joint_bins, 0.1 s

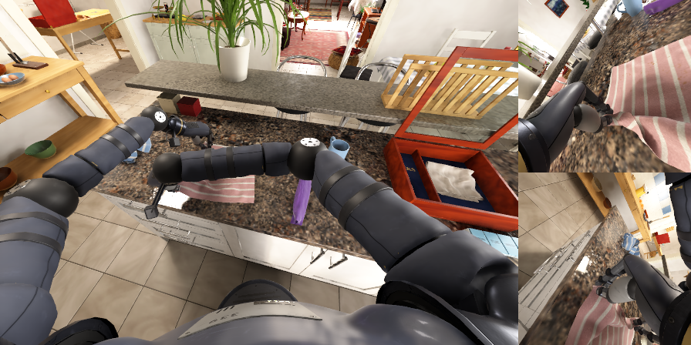R joints 75 -11 -92 80 43 -61 24, 475 247 56, 30 -12 -95, 36 93 0, 0, tips 15 37 125, 25 49 125, 7 50 127, -10 43 56, -22 42 51. L joints 68 35 -70 67 98 -52 -47, 670 150 53, 13 -9 -99, -42 90 -13, 0, tips 14 -35 125, 23 -47 125, 7 -49 126, -10 -43 56, -22 -42 51. Torso joints 752. Base. Head -6 52. Camera 125 -7 547, 62 -6 -78, -10 -100 0

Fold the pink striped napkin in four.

127 123 128 119 129 131 125 0 128 128 128 128 128 128 128 128 128 128 128 128 128 128 128 127 129 129 125 129 128 126 0 128 128 128 128 128 128 128 128 128 128 128 128 128 128 128 128 128 128 128 128 128
